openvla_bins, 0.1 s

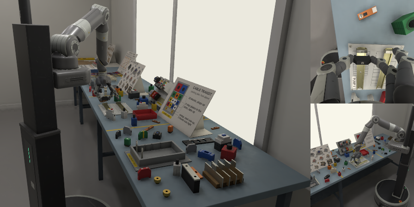R -382 -43 1980, 2 95 31, 93 -13 34, 43, tips 0 -35 175, 30 94 176, 0 31 178, -30 95 177. Base. Camera 608, 3 -96 -29

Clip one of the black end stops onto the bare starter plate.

128 131 128 128 128 128 47 128 128 128 128 128 128 128 128 128 128 128 128 128 128 128
